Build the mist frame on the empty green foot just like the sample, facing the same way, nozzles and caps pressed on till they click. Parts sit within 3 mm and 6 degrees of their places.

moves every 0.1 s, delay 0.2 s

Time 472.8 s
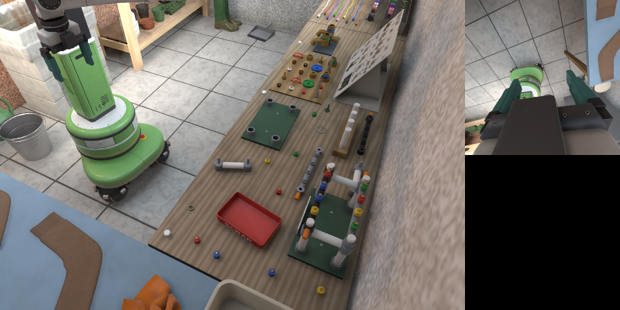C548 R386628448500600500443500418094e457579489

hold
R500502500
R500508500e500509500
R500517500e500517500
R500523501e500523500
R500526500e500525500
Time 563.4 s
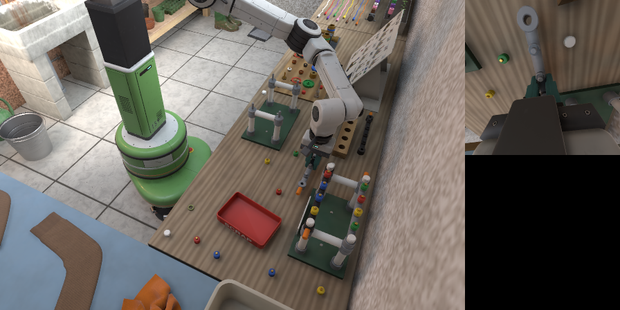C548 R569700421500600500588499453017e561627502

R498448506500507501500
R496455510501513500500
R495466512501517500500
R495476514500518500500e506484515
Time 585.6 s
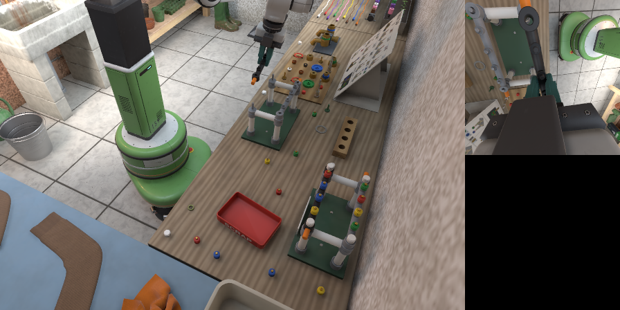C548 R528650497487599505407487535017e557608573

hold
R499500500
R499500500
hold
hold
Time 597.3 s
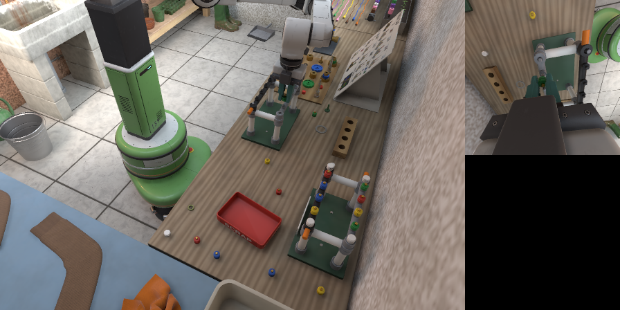C548 R546664462500600500410500543017e568608541

R500508500
R500508499
R499510500
R499514500
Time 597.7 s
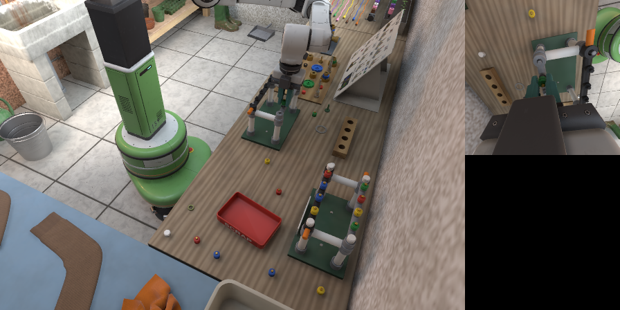C548 R546668462500600500410500543017e568611541

R500517500
R500516500
R500511500
R500506500
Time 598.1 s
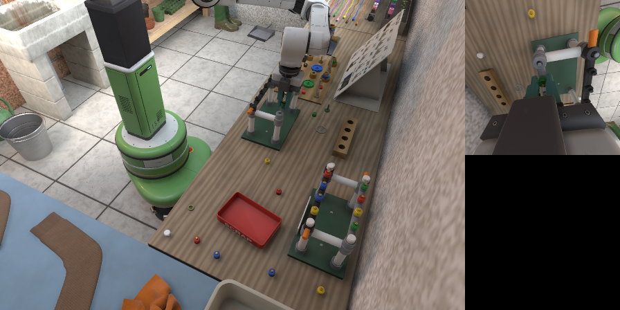C548 R546670462500600500410500543017e568613541

R500500500
R500497500
R500495500
hold
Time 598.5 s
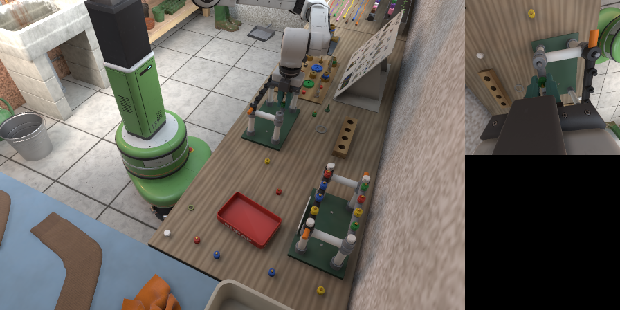C548 R546670462500600500410500543017e568613541

R500498500
hold
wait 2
R500502500
R500504500
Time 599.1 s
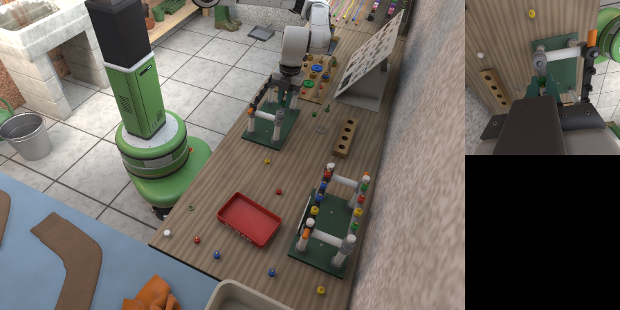C548 R546669462500600500410500543017e568612541

hold
R499501501
hold
R500500500
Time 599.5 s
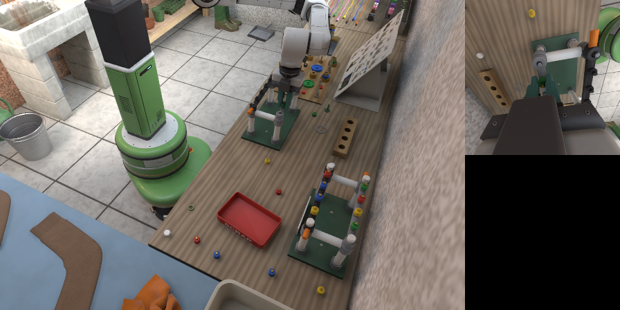C548 R546670462500600500410500543017e568613541

hold
R500500500500500500522
hold
hold
hold
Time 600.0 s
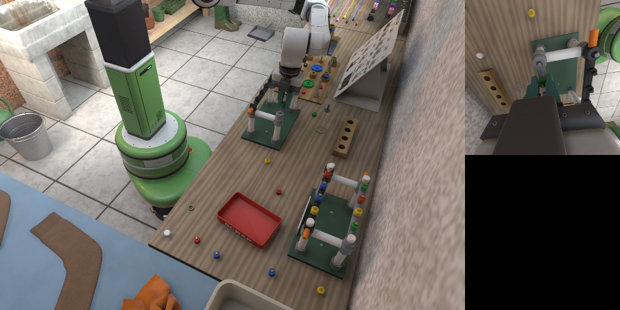C548 R546670462500600500410500543017e568613541

hold
hold
R500499500
R500493500e501493499
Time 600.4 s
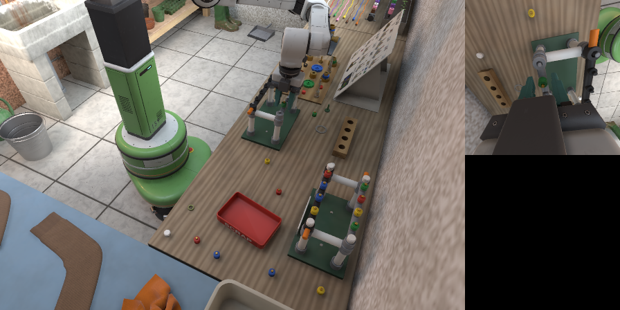C548 R546671462500600500410500543039e568613541

R499487499500501500500e502489497
R497481493500504500500
R494479485500507500500
R490489474500512500500
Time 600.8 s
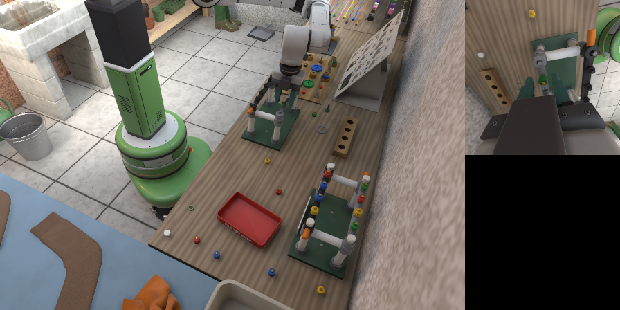C548 R546668462500600500410500544039e568611541

R485505466500517500500
R484513462500519500500
R484516463500519500500e497505457
R485523464500518500500e495508460
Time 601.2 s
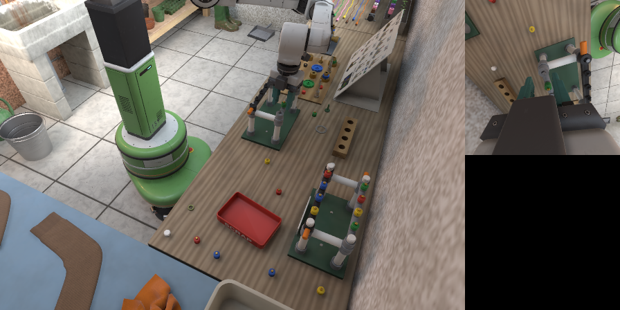C548 R542664452500600500419500558039e569609529

R486531466499517500500e493514465
R489540473499513500500e491521472
R492547482499508500500e491524482
R496548491499504500500
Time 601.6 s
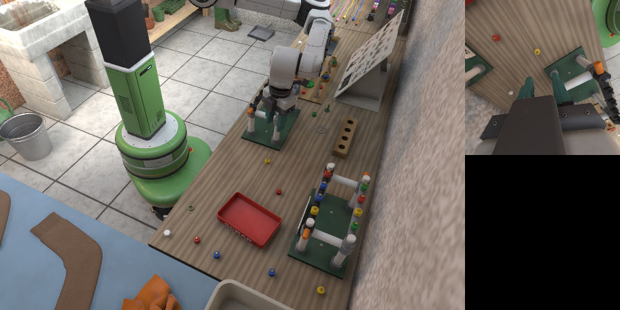C548 R535674436500600501437499578039e567613512

R499543498
R500530500
R500518500
R500508500
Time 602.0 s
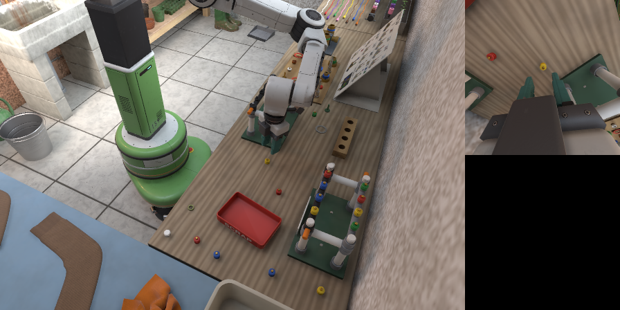C548 R533693431500600500444500583039e564623507

hold
R500500500
R500500500
hold
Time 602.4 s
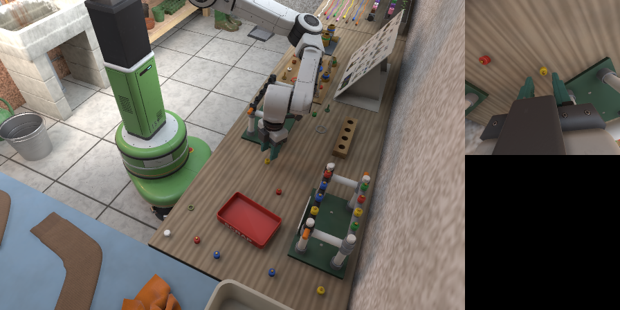C548 R533698431500600500444500583039e563626507

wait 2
R499505501
R498512501
R498519501
R499522500e497508499
R500519500
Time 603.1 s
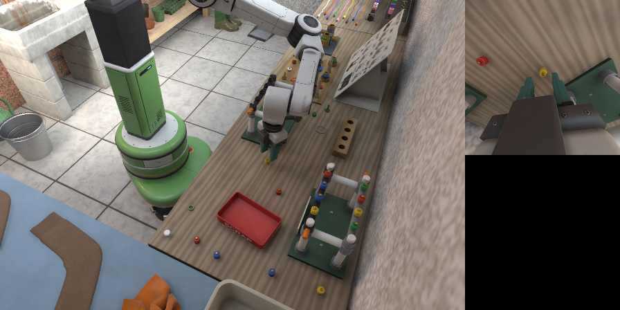C548 R533701431500600500443500582039e562627507

R500513500
R499507500
R500503500
hold
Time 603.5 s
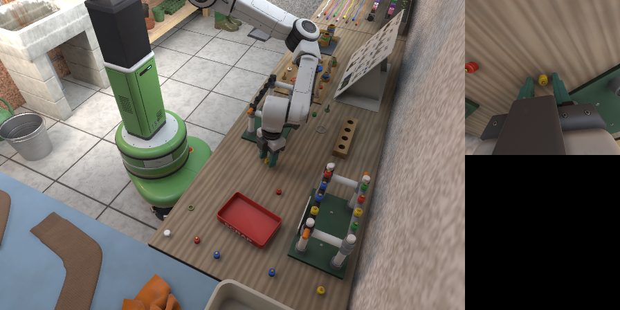C548 R533709431500600500444500583039e561631507

R500500501
hold
hold
R500500500500500500461
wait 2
R500499500
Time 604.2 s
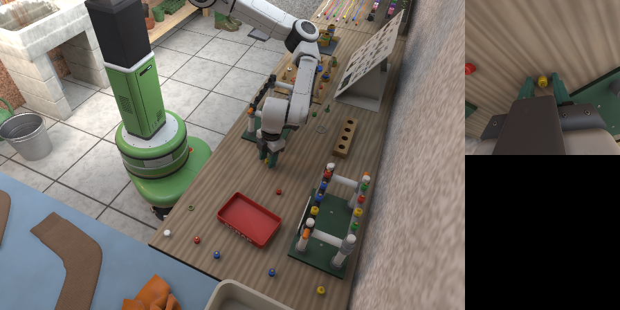C548 R533710432500600500443500583039e561631507

hold
hold
hold
hold
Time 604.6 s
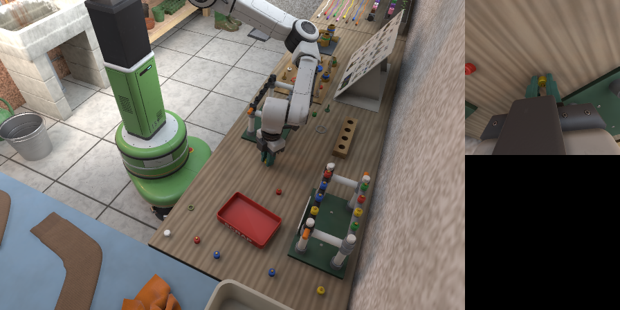C548 R533710432500600500443500583017e561631507

R500499500
R500494500
R500486500
R500473501
R499461503500499500500
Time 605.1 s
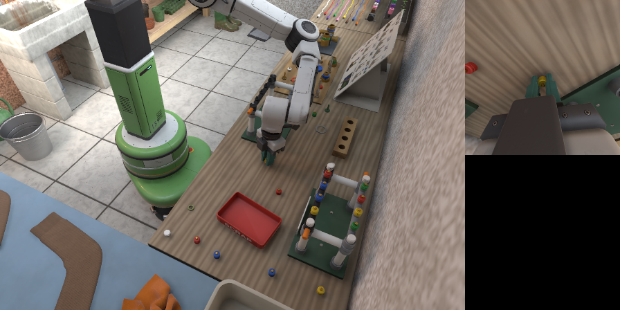C548 R533708432500600500444500583017e561631507

R498452507501497500500
R496449513501495500500e510473509
R495451521500493500500e510473515
R494455528500490500500
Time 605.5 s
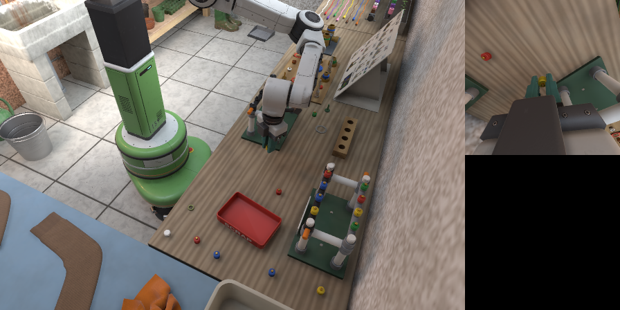C548 R532691434500600500441500581017e564624509

R492460534500487500500
R491465540501486501500
R490471545501484501500
R489477547501483500500e503491538
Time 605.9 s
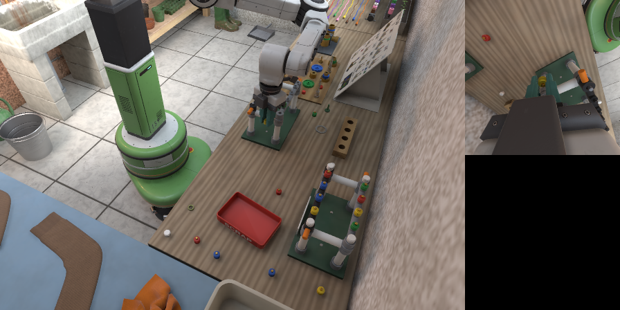C548 R529672446501600499429501570017e568614518

R489482546500483500500e500491538
R490485541500485501500
R493489529501489501500
R496494517501493500500
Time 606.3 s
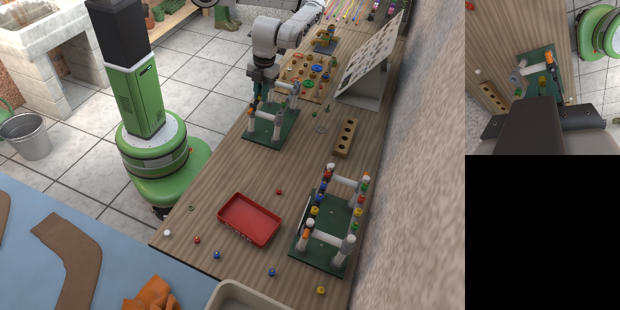C548 R525663466500600499414501551017e569610534

R498497508
R500499503500499500500
hold
R500500500
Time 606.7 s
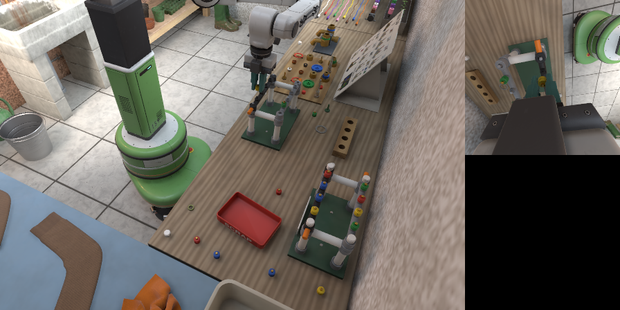C548 R523660472500600500410500544017e568609541

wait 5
R499503500
R499506501
R499510501
R499511501500500501500
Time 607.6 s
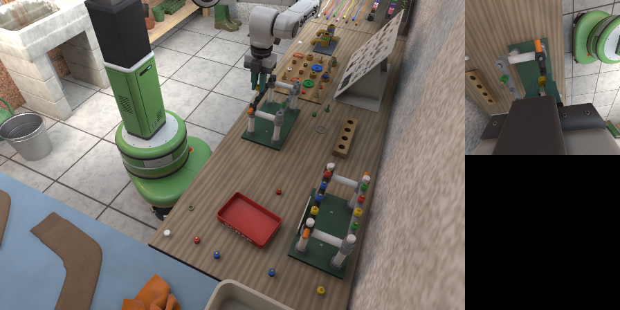C548 R523661473500600500410500544017e568609542

R500511501
R500510501
R500509500
R500508500
